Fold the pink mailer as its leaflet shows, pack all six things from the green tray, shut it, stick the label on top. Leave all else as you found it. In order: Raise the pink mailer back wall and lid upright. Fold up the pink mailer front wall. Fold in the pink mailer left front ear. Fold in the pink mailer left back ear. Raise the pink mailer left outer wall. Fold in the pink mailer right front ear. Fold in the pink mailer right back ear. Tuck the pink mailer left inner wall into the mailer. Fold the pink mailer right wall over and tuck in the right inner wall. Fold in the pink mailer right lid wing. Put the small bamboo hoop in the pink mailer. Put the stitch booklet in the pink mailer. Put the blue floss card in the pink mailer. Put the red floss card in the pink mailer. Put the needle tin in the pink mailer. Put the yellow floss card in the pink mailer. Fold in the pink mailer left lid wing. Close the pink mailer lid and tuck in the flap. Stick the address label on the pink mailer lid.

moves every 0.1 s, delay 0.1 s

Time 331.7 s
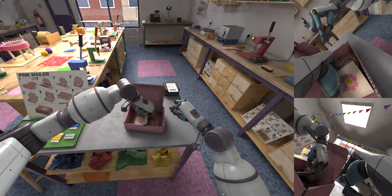C542 R537615356461562568470422554000t520548654i525563655m509554593e600650209 L497640363489598516401489497000t526456633i527425635m509445579e383599298 E500542

L513507499t499513500i499490499m500501509
L516498498t499509500i499493499m500500506
L514486496t500498500i500503500m500499504
L510477494t501487498i502512498m500499499
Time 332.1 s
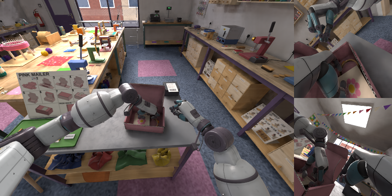C542 R537615356461562568470422554000t520548654i525563655m509554593e600650209 L502643362494598516400494496022t524471633i525412634m509446590e385602297 E500542

L505469493t500498500i500501501m500500502
L500467491500499499500t500500501i500500502e494486506
L487465488497497496500t500501500i500502500m500500501
L473466485494496493500t501491497i502512496m500500496
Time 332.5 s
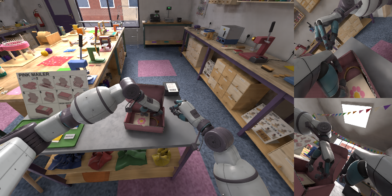C542 R537615356461562568470422554000t520548654i525563655m509554593e600650209 L505631359494598517400495496015t524466633i526417635m509446593e385599300 E500542

L461473487493496493500t499500500i500499500m499500500
L454483492494497496500t499503501i499495502m500500502
L450492498495499499500t499505502
L449498501495500500500
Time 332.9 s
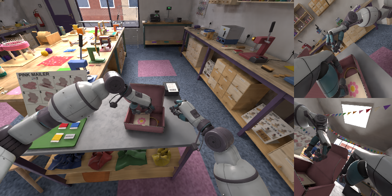C542 R538614356461562568470422554000t520548654i525563655m509554593e600650209 L491620354501600510400502490011t524464632i526419634m508446592e372594292 E500542

L448501502495500500500
L448501502495500501500
L447501502496500501500e475484477
L451501502496500501500e477484479
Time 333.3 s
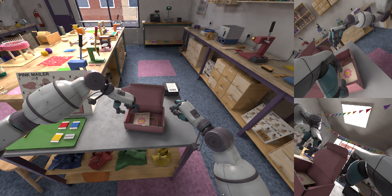C542 R537615356461562568470422554000t520548654i525563655m509554593e600650209 L470619354502600504400502490014t524466633i526417635m509446593e360589282 E500542

L469500501
L489501500
L500500500
hold
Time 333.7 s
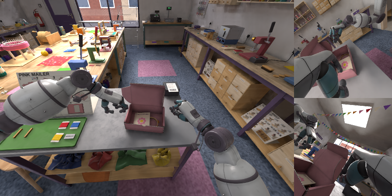C542 R538615356461562568470422554000t520548654i525563655m509554593e600650209 L457619354501600500400501490014t524466633i526417635m509446593e354584276 E500542

hold
hold
hold
hold
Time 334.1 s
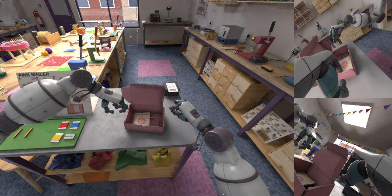C542 R537615356461562568470422554000t520548654i525563655m509554593e600650209 L457619354501600500400501490014t524466633i526417635m509446593e354584276 E500542

hold
hold
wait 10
L479502500t500501500i500499500
L458503499t500505500i499495500
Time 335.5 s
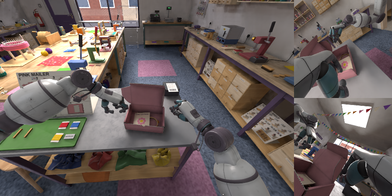C542 R537615356461562568470422554000t520548654i525563655m509554593e600650209 L457619354501600500400501490014t524466633i526417635m509446593e354584276 E500542

L445504499500501500500t500508500i499492500
L445504498t500510503i498490503
L446504499499501500500t500508505i499492504
L447505499499501500500e483483476
